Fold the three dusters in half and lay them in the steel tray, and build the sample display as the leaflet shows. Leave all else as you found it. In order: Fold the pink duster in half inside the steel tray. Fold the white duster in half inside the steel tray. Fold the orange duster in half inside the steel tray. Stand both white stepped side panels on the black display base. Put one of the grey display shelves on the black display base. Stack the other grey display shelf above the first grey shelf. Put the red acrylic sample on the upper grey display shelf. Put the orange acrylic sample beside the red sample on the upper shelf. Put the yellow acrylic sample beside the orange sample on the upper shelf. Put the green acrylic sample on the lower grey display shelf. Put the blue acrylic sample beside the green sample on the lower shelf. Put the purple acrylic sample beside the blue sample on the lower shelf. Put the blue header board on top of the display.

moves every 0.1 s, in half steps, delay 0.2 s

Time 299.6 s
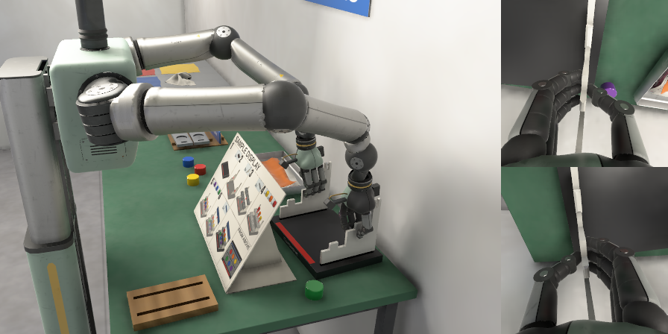C525 R573670516510599513462492592002t500489644i523508647m500509647r477509647e513568463 L547671574515599500463505593002t500510645i523490646m500490646r477490646e479565608

R496500502 L497500503
hold
hold
hold
R496500500 L496500502
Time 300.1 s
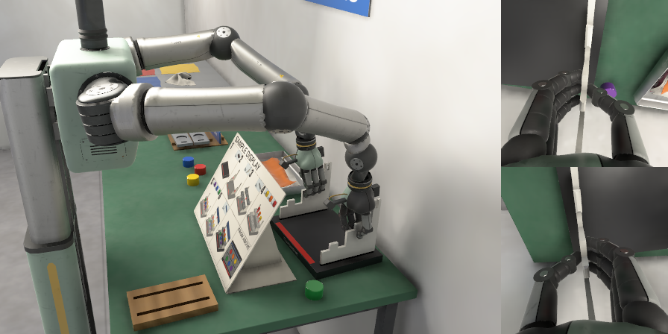C525 R573671517510599513462492592002t500489644i523508647m500509647r477509647e513568463 L548672574515599500463505593002t500510645i523490646m500490646r477490646e479565609

R496504500 L496504502
R498504501 L496506502
R498504501 L498504501
R496504502 L496504502
R496504502 L496506502
